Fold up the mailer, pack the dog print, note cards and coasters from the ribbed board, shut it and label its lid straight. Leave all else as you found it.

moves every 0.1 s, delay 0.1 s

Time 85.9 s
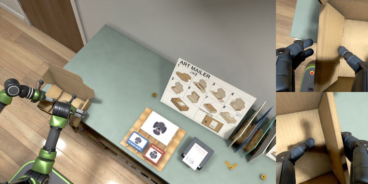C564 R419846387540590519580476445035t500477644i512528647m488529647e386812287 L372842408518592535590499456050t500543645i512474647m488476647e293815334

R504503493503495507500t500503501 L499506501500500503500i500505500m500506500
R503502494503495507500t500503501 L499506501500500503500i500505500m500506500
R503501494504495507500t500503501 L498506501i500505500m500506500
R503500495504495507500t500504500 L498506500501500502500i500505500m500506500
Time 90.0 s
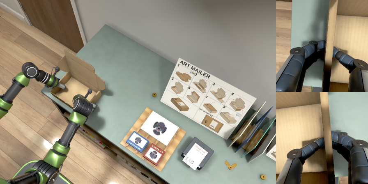C564 R432846399522593530582499442004t500500642i512520645m488521646e395808296 L385847432517593534582506443004t500522643i512500645m488501645e309808356

R499499500t500497500i500502500m500502500 Lt500503500i500497500m500497500
Rt500497500i500503499m500503499 Lt500503500i500497499m500497499
Rt500485502i500508500m500508500 Lt500509501i500486500m500486500
Rt500475503i500516500m500515500 Lt500516502i500473500m500475500
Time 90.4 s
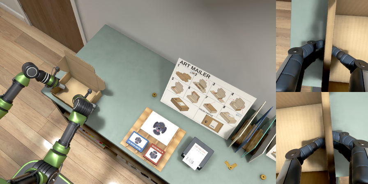C564 R432846399522593531582500443011t500497642i512524646m488525646e395808296 L386847432517593534582506443011t500525643i512497646m488498646e309808356

Rt500476502i500512500m500511500 Lt500513502m500478501
Rt500484501i500505500m500504500 Lt500506501m500482501
Ri500498500m500497500 Li500493500
Ri500495500m500494500
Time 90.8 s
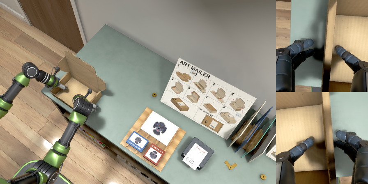C564 R432846399522593531582500443048t500472645i512537646m488536646e395808296 L386846432517593534582506443047t500538645i512472646m488475646e309808356

Ri500495500
R502497498500499500500 L502496497499499498500
R507493496500498500500 L505490493497498496500t500501500
R509483496500498500500 L505480492497498495500t500499500
